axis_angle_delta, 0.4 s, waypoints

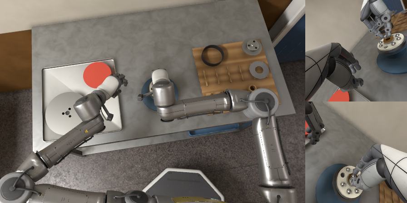R 585 200 125, -1 -1 -100, 99 15 -1, 2, tips 16 37 134, 17 63 135, 7 48 70, -11 45 62. L 571 360 113, 30 -16 -94, -84 43 -34, 22, tips 15 -32 134, 25 -70 136, 6 -69 136, -11 -70 131. Base. Camera 198 177 1138, 29 4 -95, 7 -100 -2

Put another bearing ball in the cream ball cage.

right position: 0.1 2.2 -2.4; rotation: 0.68 -0.62 -0.38 1.1; gripper: 0.0; thumb: 0.1 0.7 -0.2; index: 0.1 -0.7 -0.2; middle: 0.0 0.0 0.0; ring: 0.0 0.0 0.0
left position: 0.0 -0.1 0.0; thumb: 0.0 0.0 0.0; index: 0.0 0.1 0.0; middle: 0.0 0.0 0.0; ring: 0.0 0.0 0.0
base: 0.0 0.0 0.0
